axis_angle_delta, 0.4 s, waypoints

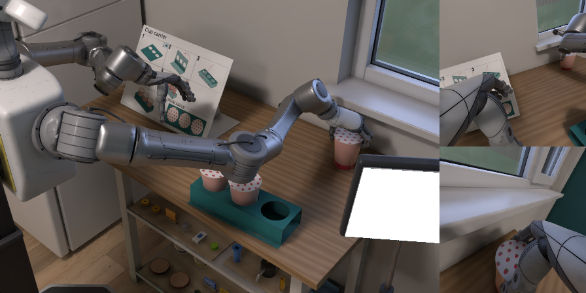R 872 -443 100, 32 12 -94, 49 -87 6, 83, tips 11 4 133, 26 107 136, 7 97 135, -11 97 131. L 501 -72 205, 11 -33 -94, -98 -18 -5, 104, tips 8 13 132, 25 -114 134, 7 -115 134, -11 -115 130. Base. Camera -397 -1177 1108, 56 58 -59, 72 -70 0

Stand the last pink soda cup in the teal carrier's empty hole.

right position: -1.3 0.0 2.5; rotation: 0.15 0.20 0.97 1.8; gripper: 6.5; thumb: 0.0 2.2 0.0; index: -0.2 -1.0 0.2; middle: 0.0 -0.7 -0.1
left position: 0.0 0.0 0.0; thumb: 0.0 0.1 0.0; index: 0.0 -0.1 0.0
base: 0.0 0.0 0.0
